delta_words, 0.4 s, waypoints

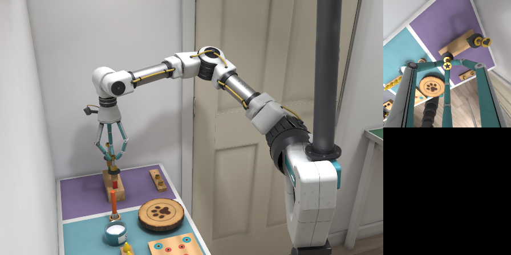R -277 680 1200, 0 100 0, 69 0 73, 17, tips 0 -14 199, 14 8 199, -12 8 199. Base. Camera 1664, 1 42 91, 100 -2 0

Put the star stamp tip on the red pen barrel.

R left 1 down 1 ccw 35 open 6t500496500i503502500m496502500 B500500500
